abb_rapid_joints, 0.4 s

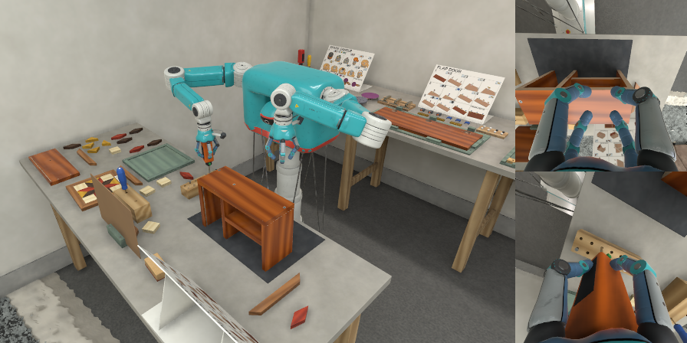R joints 78 55 -81 123 85 -79 104, 355 -178 172, -1 0 -100, 94 -35 -1, 35, tips 0 -24 122, 25 0 122, 0 24 122, -23 0 122. L joints 73 73 -45 120 105 -105 21, 372 286 349, 1 0 -100, -71 71 -1, 42, tips 0 27 123, 27 0 123, 0 -28 123, -28 0 123. Torso joints 532. Base. Camera 1190 1026 967, -59 -62 -52, -72 70 -2
T_ROB_R: MoveAbsJ [78.2,55.4,-81.3,123.5,85.1,-79.2,104.4], vmax, fine, tool0;
T_ROB_R: g_MoveTo 34.7;
T_ROB_R: Set_thumb [0.0,-24.1,122.2];
T_ROB_R: Set_index [25.3,0.0,122.4];
T_ROB_R: Set_middle [0.0,24.0,122.2];
T_ROB_R: Set_ring [-22.9,0.0,122.0];
T_ROB_L: MoveAbsJ [73.2,73.5,-45.2,120.3,105.0,-105.2,20.5], vmax, fine, tool0;
T_ROB_L: g_MoveTo 41.6;
T_ROB_L: Set_thumb [0.0,27.3,123.2];
T_ROB_L: Set_index [27.3,0.0,123.4];
T_ROB_L: Set_middle [0.0,-27.7,123.0];
T_ROB_L: Set_ring [-27.9,0.0,123.2];
Set_torso [532.3];
Set_base [0.0,0.0,0.0];

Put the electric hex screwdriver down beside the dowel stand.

T_ROB_R: MoveAbsJ [77.8,55.0,-82.7,123.2,83.8,-78.0,104.6], vmax, fine, tool0;
T_ROB_R: g_MoveTo 19.8;
T_ROB_R: Set_thumb [0.0,9.9,98.2];
T_ROB_R: Set_index [-19.7,0.0,84.3];
T_ROB_R: Set_middle [0.0,-20.9,83.1];
T_ROB_R: Set_ring [19.9,0.0,85.1];
T_ROB_L: g_MoveTo 41.3;
T_ROB_L: Set_thumb [0.0,27.5,122.3];
T_ROB_L: Set_index [27.0,0.0,123.4];
T_ROB_L: Set_middle [0.0,-28.2,123.5];
T_ROB_L: Set_ring [-27.7,0.0,123.6];
